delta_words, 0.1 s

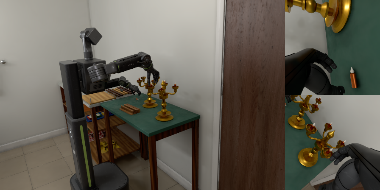R 42 363 1448, 0 100 0, 61 0 79, 55, tips 13 5 105, 20 73 106, 5 73 105, -8 34 55, -17 33 50. L -96 633 2107, 23 83 52, -91 0 41, 39, tips 13 -13 105, 20 -65 105, 5 -64 105, -9 -34 56, -18 -33 50. Base. Camera 695, -2 29 96, 100 6 0

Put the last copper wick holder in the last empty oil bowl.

R right 0t500500500i500500500m500501500r500500500l500500500 L right 2 near 1 tipnear 3 ccw 11 tipleft 1 close 4t500497500i500502500m500502500r501500498l500500499 B500500500
